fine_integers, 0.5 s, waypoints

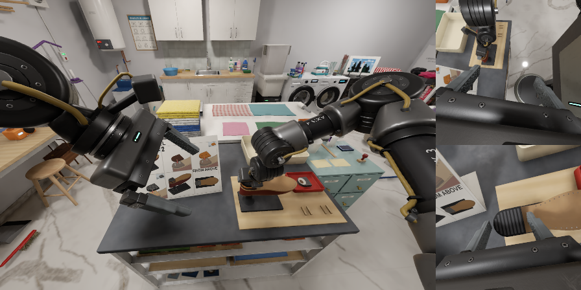R 529 -155 182, 50 1 -87, 2 -100 0, 73. L 313 41 465, 11 -65 -75, -98 6 -20, 110. Base. Camera 137 -4 665, 80 -4 -60, -5 -100 0
52948,-15488,18249,-30297,-363,-8118,7292,31331,4093,46499,17359,-19913,8512,11000,0,0,0

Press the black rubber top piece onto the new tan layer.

49414,-16241,25475,-30295,-370,-8128,7292,31360,4114,46484,17360,-19912,8514,11000,22,-1,-1
